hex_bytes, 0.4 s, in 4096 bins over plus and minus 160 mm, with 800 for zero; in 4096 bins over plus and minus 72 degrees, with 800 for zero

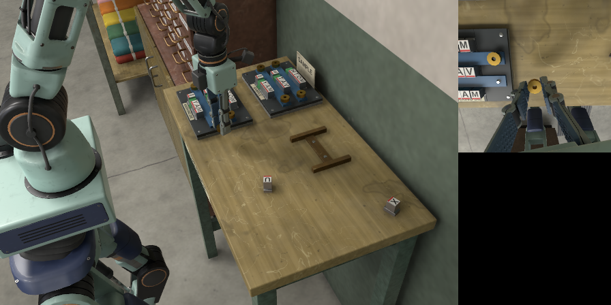R -83 684 849, -1 100 0, 55 0 -83, 24. Base. Camera 1622, -6 68 73, 100 9 0

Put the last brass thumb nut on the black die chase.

8D44D68747FC7F1554E52800800800
